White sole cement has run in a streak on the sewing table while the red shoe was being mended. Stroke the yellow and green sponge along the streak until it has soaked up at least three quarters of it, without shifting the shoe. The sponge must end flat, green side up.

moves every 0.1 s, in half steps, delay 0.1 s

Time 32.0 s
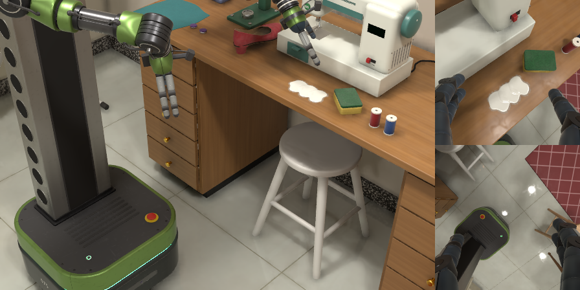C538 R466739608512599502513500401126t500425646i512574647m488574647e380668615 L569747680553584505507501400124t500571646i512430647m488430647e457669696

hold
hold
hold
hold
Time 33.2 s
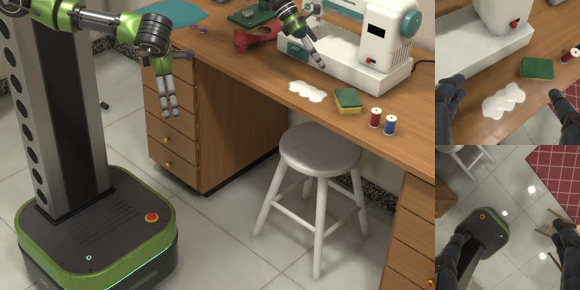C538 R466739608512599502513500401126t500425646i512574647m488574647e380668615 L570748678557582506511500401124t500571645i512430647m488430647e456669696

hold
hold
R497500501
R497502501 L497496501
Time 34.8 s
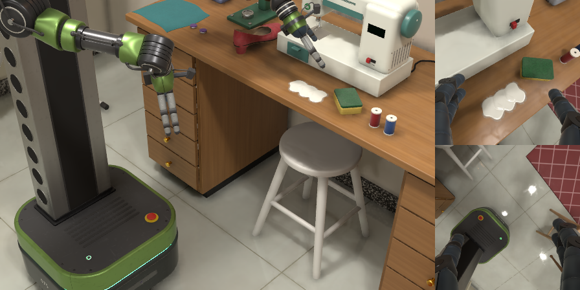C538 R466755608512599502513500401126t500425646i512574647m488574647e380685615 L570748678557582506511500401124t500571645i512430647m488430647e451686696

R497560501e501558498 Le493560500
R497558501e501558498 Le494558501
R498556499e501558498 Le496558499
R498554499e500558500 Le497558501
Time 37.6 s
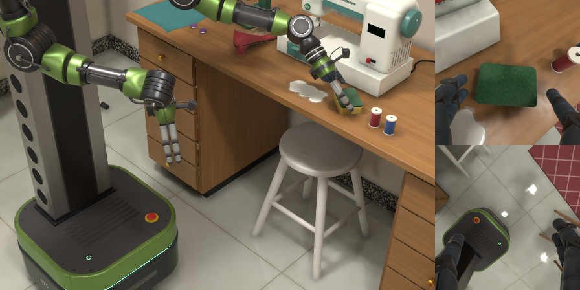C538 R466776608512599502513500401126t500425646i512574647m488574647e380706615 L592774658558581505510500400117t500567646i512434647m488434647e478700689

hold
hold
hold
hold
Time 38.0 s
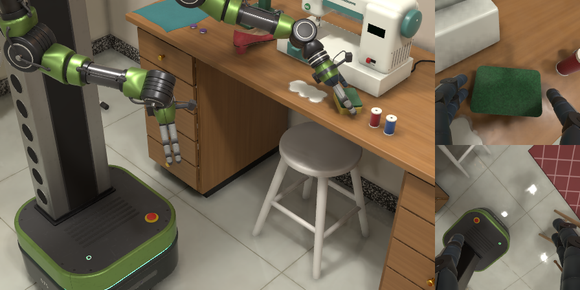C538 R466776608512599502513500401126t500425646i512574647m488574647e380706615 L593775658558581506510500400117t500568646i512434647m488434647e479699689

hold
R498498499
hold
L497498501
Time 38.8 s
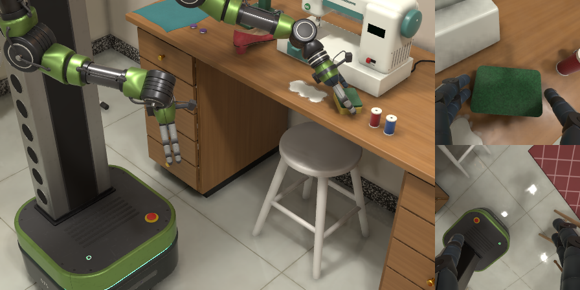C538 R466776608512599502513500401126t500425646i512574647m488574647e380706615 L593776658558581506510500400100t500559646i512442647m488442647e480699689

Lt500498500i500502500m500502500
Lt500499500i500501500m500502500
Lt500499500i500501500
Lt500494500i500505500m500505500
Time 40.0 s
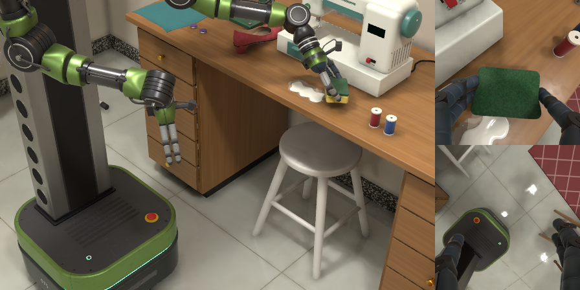C538 R465776608512599502513500401126t500425646i512574647m488574647e380706615 L582770667557582491485500401081t500550645i512452646m488451646e468704696

L402500584500554500500
L402500584500554500500t500498500
L407504580500550500500i500502500
L420514569500542500500m500502500
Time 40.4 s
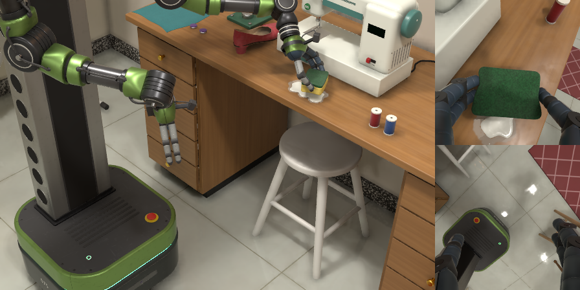C538 R466776608512599502513500401126t500425646i512574647m488574647e380706615 L567770680552581475457500410081t500550645i512452646m488451646e461706700

L438526552500530500500t500498500i500501500
L459536532
L476536518
L487526508t500498500
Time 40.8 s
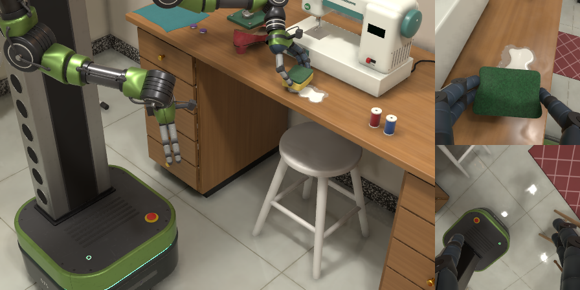C538 R466776608512599502513500401126t500425646i512574647m488574647e380706615 L558774687548581467443500418082t500551645i512452646m488451646e460706701

hold
hold
hold
L497500501
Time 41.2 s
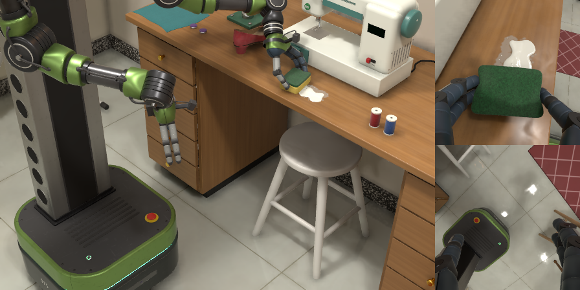C538 R466776608512599502513500401126t500425646i512574647m488574647e380706615 L557776688548581467443500418083t500551645i512452646m488451646e460706701

hold
hold
hold
hold
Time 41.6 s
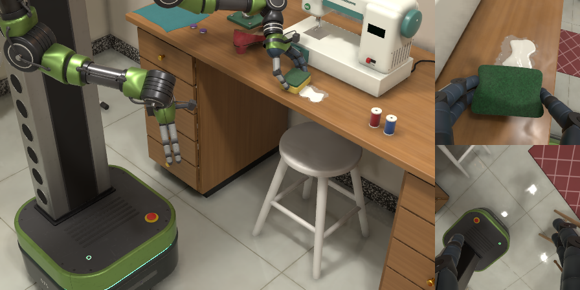C538 R466776608512599502513500401126t500425646i512574647m488574647e380706615 L557776688548581467443500418083t500551645i512452646m488451646e460706701

hold
L502498497
L506500492
L511500488
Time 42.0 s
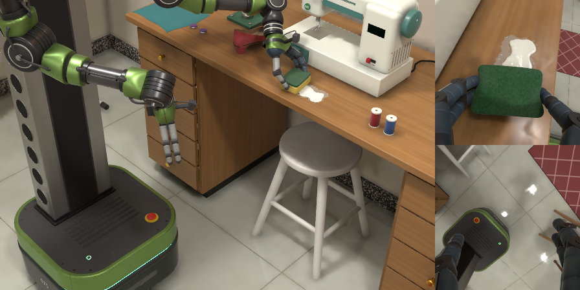C538 R466776608512599502513500401126t500425646i512574647m488574647e380706615 L557776688548582467443500418083t500551645i512452646m488451646e460706701

L513500485
L516498484500500500500
L517498482
L515498481
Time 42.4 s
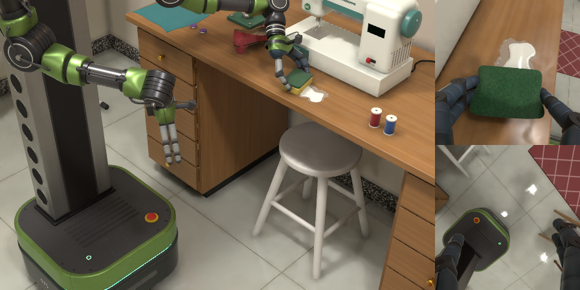C538 R466776608512599502513500401126t500425646i512574647m488574647e380706615 L559777686548582467443500418083t500551645i512452646m488451646e463705701

L515498481
L515498481
L517498482
L518498481
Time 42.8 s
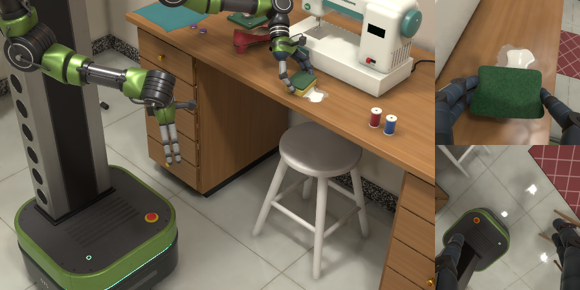C538 R466776608512599502513500401126t500425646i512574647m488574647e380706615 L562777683547582467443500418083t500551645i512452646m488451646e465705701

L515500481
L515500481
L515498481
L515498481500500500500
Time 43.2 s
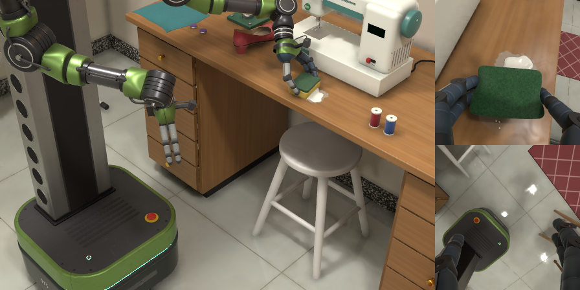C538 R466776608512599502513500401126t500425646i512574647m488574647e380706615 L564777681547582467443500418083t500551645i512452646m488451646e467704701

L515498481
L515498481
L515498481
L515498481
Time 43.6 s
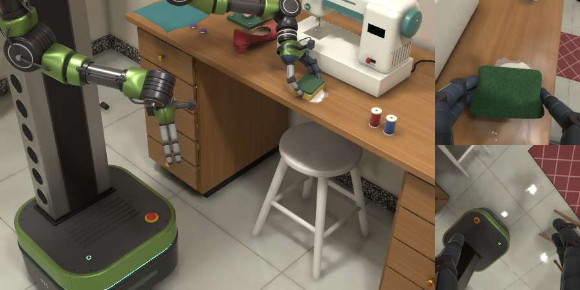C538 R466776608512599502513500401126t500425646i512574647m488574647e380706615 L567777677547582467443500418083t500551645i512452646m488451646e470703700

L515498481
L515498481
L517500482
L517500482
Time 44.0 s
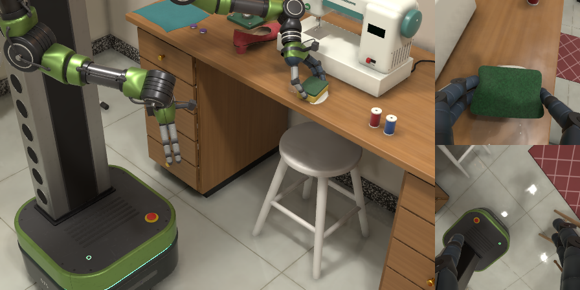C538 R466776608512599502513500401126t500425646i512574647m488574647e380706615 L570776675547582467443500418083t500551645i512452646m488451646e473702700

L517498482
L515498481
L515498481
L515498481
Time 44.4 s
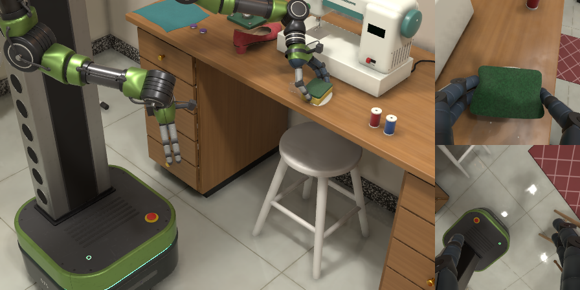C538 R466776608512599502513500401126t500425646i512574647m488574647e380706615 L573777672547582467443500418083t500551645i512452646m488451646e475701699

L515498481
L515500481
L515500481
L515500481
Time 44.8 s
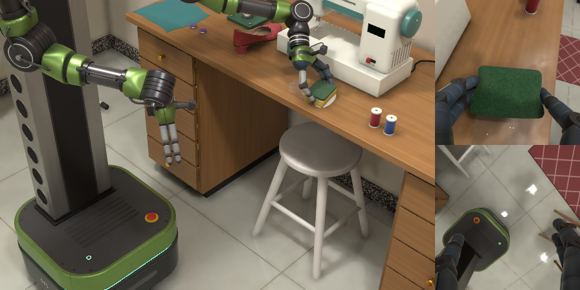C538 R466776608512599502513500401126t500425646i512574647m488574647e380706615 L576777669547582467443500418083t500551645i512452646m488451646e479700698

L517498482
L515498481
L515498481
L516498480
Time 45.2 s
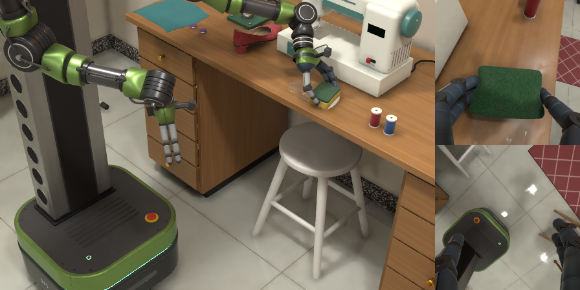C538 R466776608512599502513500401126t500425646i512574647m488574647e380706615 L578777666547582467443500418083t500551645i512452646m488451646e482699698

L515498481
L514498483
L512498486
hold
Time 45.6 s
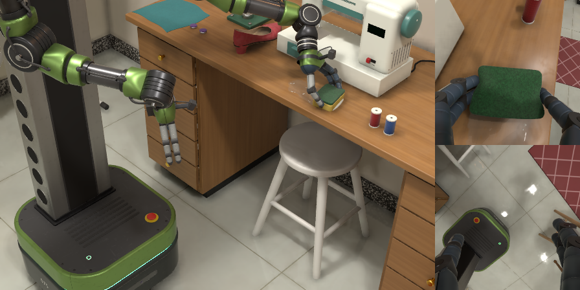C538 R466776608512599502513500401126t500425646i512574647m488574647e380706615 L581777663547582467443500418083t500551645i512452646m488451646e485697697

hold
L499498497
hold
hold
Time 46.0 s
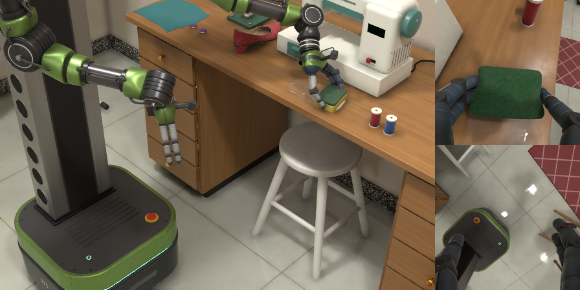C538 R466776608512599502513500401126t500425646i512574647m488574647e380706615 L582777663547582467443500418083t500551645i512452646m488451646e486697696

hold
hold
hold
hold
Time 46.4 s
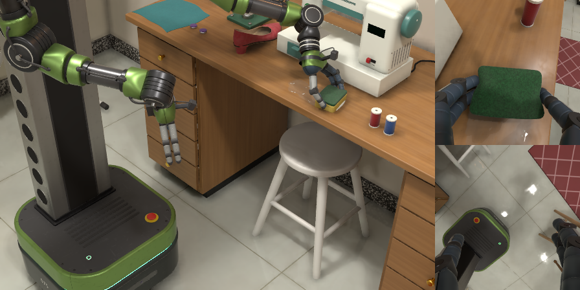C538 R466776608512599502513500401126t500425646i512574647m488574647e380706615 L582777663547582467443500418083t500551645i512452646m488451646e486697696

hold
hold
hold
hold
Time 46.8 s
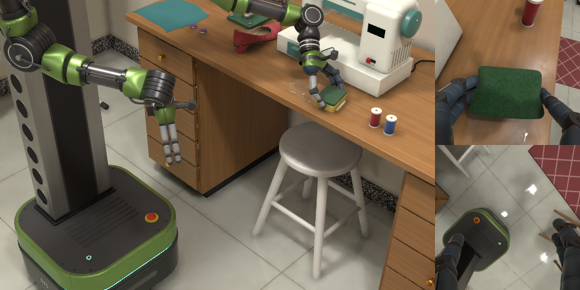C538 R466776608512599502513500401126t500425646i512574647m488574647e380706615 L582777663547582467443500418083t500551645i512452646m488451646e486697696

hold
hold
hold
hold
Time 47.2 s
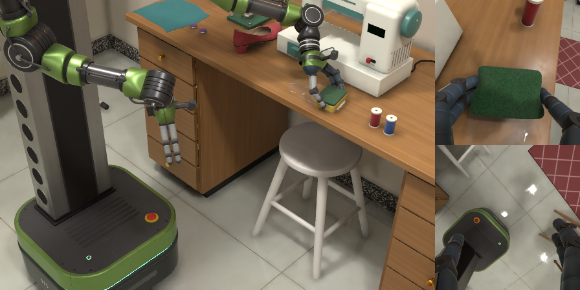C538 R466776608512599502513500401126t500425646i512574647m488574647e380706615 L582777663547582467443500418083t500551645i512452646m488451646e486697696

hold
hold
hold
hold
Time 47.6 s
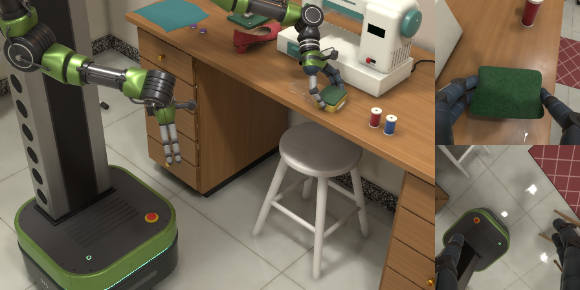C538 R466776608512599502513500401126t500425646i512574647m488574647e380706615 L582777663547582467443500418083t500551645i512452646m488451646e486697696

hold
hold
hold
hold
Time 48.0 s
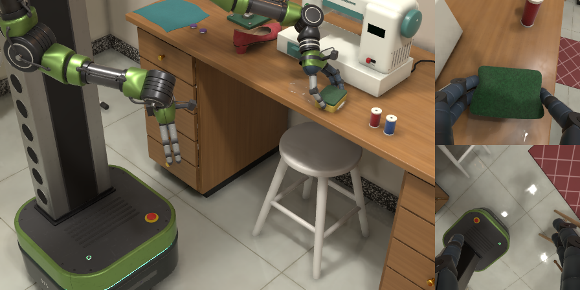C538 R466776608512599502513500401126t500425646i512574647m488574647e380706615 L582777663547582467443500418083t500551645i512452646m488451646e486697696

hold
hold
hold
hold
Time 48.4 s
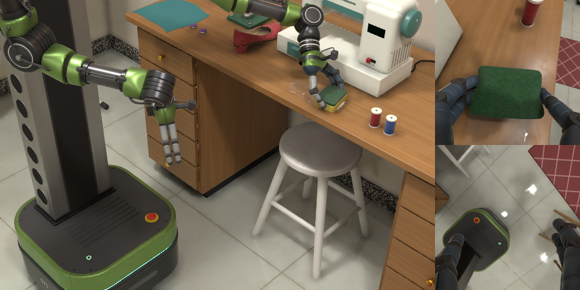C538 R466776608512599502513500401126t500425646i512574647m488574647e380706615 L582777663547582467443500418083t500551645i512452646m488451646e486697696

hold
hold
Lt500498501
Lt500503501i500497501m500498501
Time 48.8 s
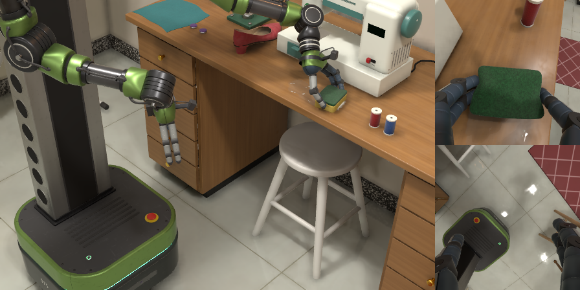C538 R466776608512599502513500401126t500425646i512574647m488574647e380706615 L582777663547582467443500418083t500551645i512452646m488451646e486697696

Lt500509501i500489501m500490501
Lt500512500i500486500m500486500
Lt500511500i500488500
Lt500506499
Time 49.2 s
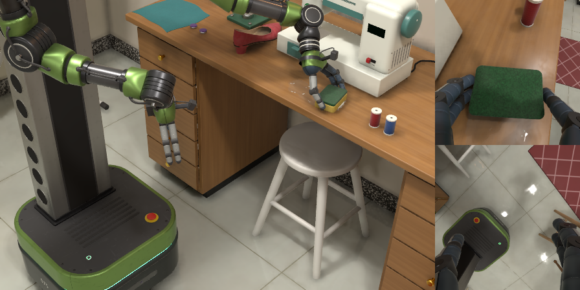C538 R466776608512599502513500401126t500425646i512574647m488574647e380706615 L582777662547582467443500418104t500561646i512440647m488440647e486697696

Li500498500
hold
L497494501
L496480502
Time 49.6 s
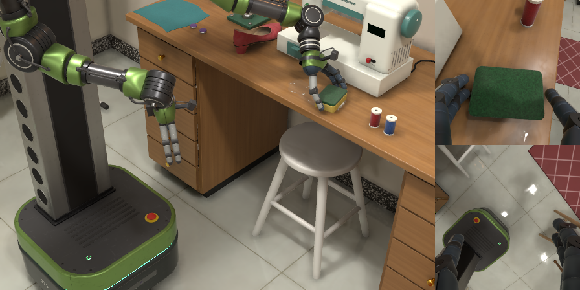C538 R466776608512599502513500401126t500425646i512574647m488574647e380706615 L582777662547582467443500418112t500565645i512436647m488436646e486697696

L489460505
L478428514
L463404523
L448390535
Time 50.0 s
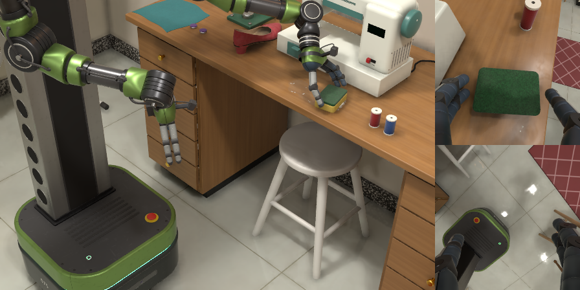C538 R466776608511599502513500401126t500425646i512574647m488574647e380706615 L580770664547582467443500418112t500565645i512436647m488436646e480700697

L438390542
L436400544
L443414538
L454434532
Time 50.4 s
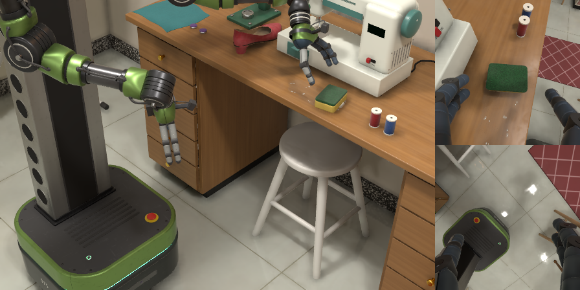C538 R465776608512599502513500401126t500425646i512574647m488574647e380706615 L572754670548582467443500418112t500565645i512436647m488436646e468704698

L465452523
L478470514
hold
hold
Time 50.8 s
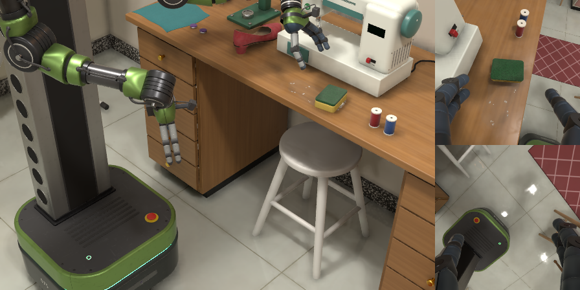C538 R466776608512599502513500401126t500425646i512574647m488574647e380706615 L567747673547582467443500418112t500565645i512436647m488436646e464705699

hold
hold
hold
hold
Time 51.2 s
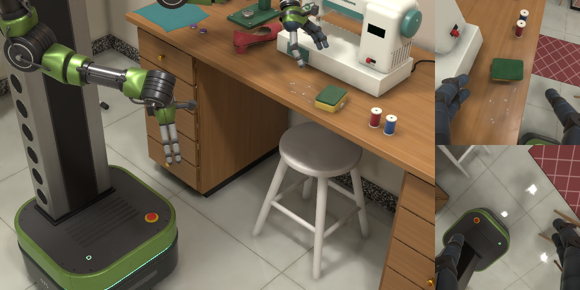C538 R466776608512599502513500401126t500425646i512574647m488574647e380706615 L567746673547582467443500418112t500565645i512436647m488436646e464705699

hold
hold
hold
hold
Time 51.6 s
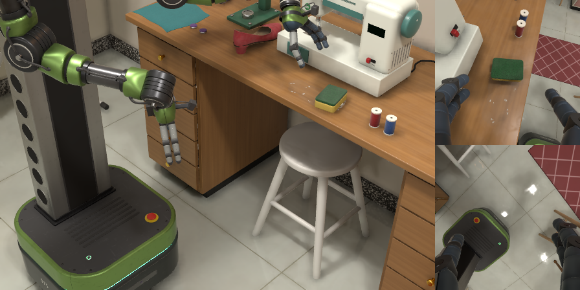C538 R466776608512599502513500401126t500425646i512574647m488574647e380706615 L567746673547582467443500418112t500565645i512436647m488436646e464705699

hold
hold
hold
hold
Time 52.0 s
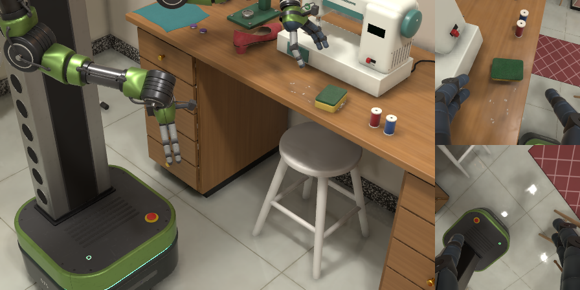C538 R466776608512599502513500401126t500425646i512574647m488574647e380706615 L567746673547582467443500418112t500565645i512436647m488436646e464705699

hold
hold
hold
hold
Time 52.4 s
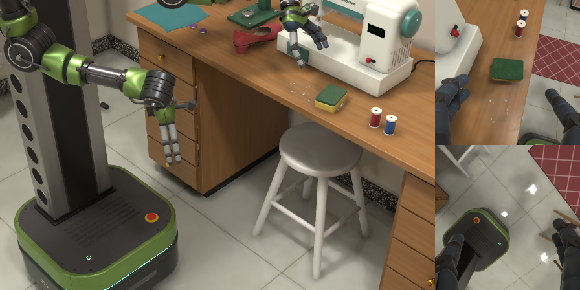C538 R466776608512599502513500401126t500425646i512574647m488574647e380706615 L567746673547582467443500418112t500565645i512436647m488436646e464705699

hold
hold
hold
hold
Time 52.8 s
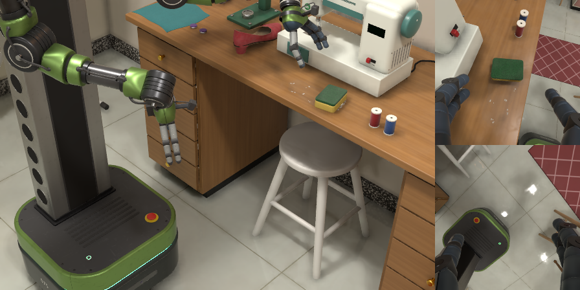C538 R466776608512599502513500401126t500425646i512574647m488574647e380706615 L567746673547582467443500418112t500565645i512436647m488436646e464705699

hold
hold
hold
hold
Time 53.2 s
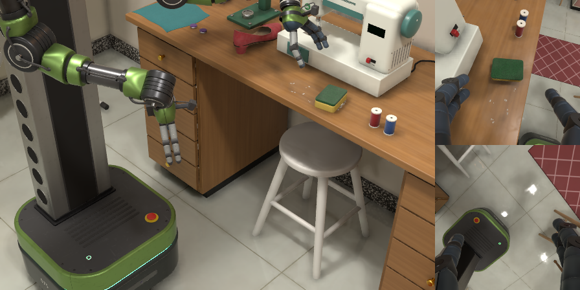C538 R466776608512599502513500401126t500425646i512574647m488574647e380706615 L567746673547582467443500418112t500565645i512436647m488436646e464705699

done
